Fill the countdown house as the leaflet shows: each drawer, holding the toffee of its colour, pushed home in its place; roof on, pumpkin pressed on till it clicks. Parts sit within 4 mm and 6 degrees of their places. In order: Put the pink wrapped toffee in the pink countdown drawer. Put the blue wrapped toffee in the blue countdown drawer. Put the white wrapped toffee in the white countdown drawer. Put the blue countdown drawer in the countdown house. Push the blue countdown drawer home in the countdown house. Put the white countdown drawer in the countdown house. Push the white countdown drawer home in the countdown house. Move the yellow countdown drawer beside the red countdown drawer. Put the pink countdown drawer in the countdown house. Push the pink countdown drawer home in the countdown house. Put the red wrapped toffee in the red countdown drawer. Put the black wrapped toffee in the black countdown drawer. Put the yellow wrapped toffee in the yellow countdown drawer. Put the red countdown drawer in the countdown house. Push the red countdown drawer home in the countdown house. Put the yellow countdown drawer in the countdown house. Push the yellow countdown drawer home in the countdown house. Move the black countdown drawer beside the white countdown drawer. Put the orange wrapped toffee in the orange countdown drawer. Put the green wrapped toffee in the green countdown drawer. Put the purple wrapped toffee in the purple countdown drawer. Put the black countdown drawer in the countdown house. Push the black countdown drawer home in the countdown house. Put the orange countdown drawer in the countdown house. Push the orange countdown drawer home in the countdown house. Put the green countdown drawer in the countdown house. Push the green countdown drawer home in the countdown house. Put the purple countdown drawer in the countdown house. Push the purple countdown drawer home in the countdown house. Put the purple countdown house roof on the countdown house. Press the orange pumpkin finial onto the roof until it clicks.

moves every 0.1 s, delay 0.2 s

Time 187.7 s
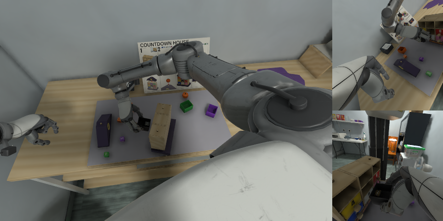C555 R472664344548587491488496401045t514520634i526580635m507581635r489546561e523583358 L391637315500600500474500403017t515473634i516426635m507453580r489456571e352549217 E467555

R503499499499501493500t499523495
R506499500498503481500t499523495
R507499500498502480500t499523495
R507498499499501489500t498523495
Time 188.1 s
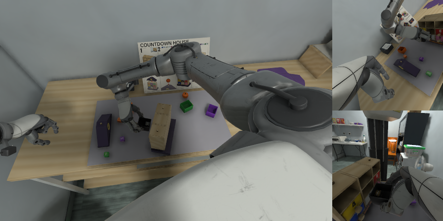C555 R473663344555583489487496401045t514520634i526580635m507581635r489546561e521583357 L391637315500600500474500403017t515473634i516426635m507453580r489456571e352549217 E467555

R506501497t498523495
R505507496t498523495
R504507496501500501500t498523495
R504502497501500503500t498523495e502497502
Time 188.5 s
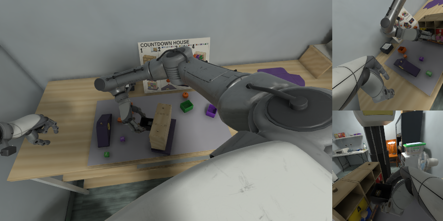C555 R476663344566574486484496401045t514520634i526580635m507581635r489546561e515586354 L392638315501600500474500403017t515473634i516426635m507453580r489456571e353549217 E467555

R506497498500501504500t498523495i500489498e509495505
R508495500500502505500t498523495e515495507
R510495500501503506500t498523495
R511494501501504506500t498523495
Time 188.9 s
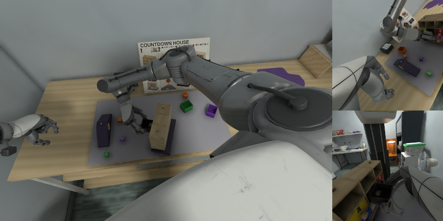C555 R477665342563576486483496401045t514520634i526580635m507581635r489546561e518585355 L391638315500600500474500403017t515473634i516426635m507453580r489456571e352549217 E467555

R512495501500504506500t498523495
R512496501500504505500t498523495
R510498501500503503500t498523495
Rt498523495
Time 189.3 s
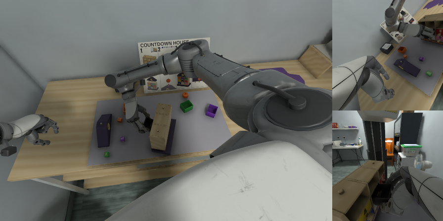C555 R480663343555582484478496402044t514520634i527580635m507581635r489546561e528583359 L391638315501600500474500403017t515473634i516426635m507453580r489456571e352549217 E467555

Rt499523495
R503500500t499523495
Rt499523495
Rt499523495
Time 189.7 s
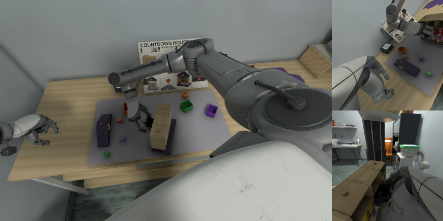C555 R482663343553583483477495403044t514520634i527580635m507581635r489546561e532582361 L391638315500600500474500403017t515473634i516426635m507453580r489456571e352549217 E467555

R502500500t499523495
R501500500t499523495
R498500501t499523495
R495500501t499523495
R492500501t499523495i498489498
R490500501501499501500t499523495
